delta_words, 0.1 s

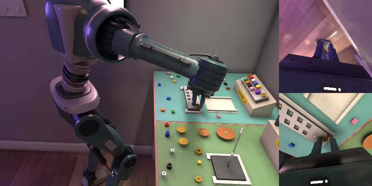R 275 614 792, 0 100 0, 74 0 -67, 26. L -422 1051 1098, -1 100 -3, 84 3 55, 21. Base. Camera 1454, 1 57 82, 100 -1 0

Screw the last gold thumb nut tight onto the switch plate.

R right 0 ccw 27 L right 0 B500500500
